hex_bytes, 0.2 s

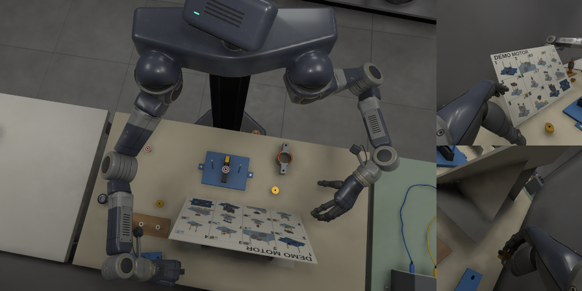R -163 1071 -122, -1 98 -18, 100 0 -4, 8, tips 15 33 124, 23 56 126, 6 57 126, -10 42 56, -22 42 51. L 320 997 104, -62 78 -5, 33 33 88, 96, tips 15 12 123, 21 -106 124, 4 -106 125, -13 -107 122, -28 -104 102. Base. Camera 2010, -1 96 27, 100 1 0

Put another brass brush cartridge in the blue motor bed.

85864976F800800800FFF800800800800800800800800800800800800800800800800800800800800800000800800800800800800800800800800800800800800800800800800
